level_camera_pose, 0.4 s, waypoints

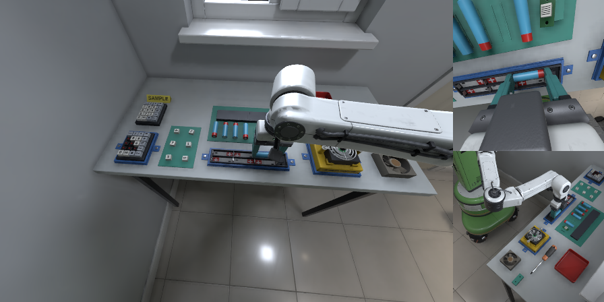R 126 410 245, 0 100 0, 100 0 -7, 64. Base. Camera 439, 0 85 52, 100 0 0
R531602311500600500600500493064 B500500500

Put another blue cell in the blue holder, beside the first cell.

R531602311500600500600500493075
